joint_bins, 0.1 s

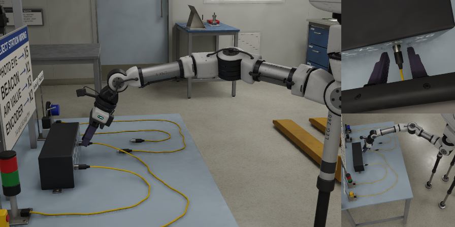R joints 65 99 -108 53 -72 51 0, 864 -463 62, 48 -13 -87, -26 -96 0, 34. Torso joints 578. Base. Camera 1118 792 549, -39 -87 -30, -91 41 0

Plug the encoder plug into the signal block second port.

129 129 128 129 128 128 128 79 128 128 128 128
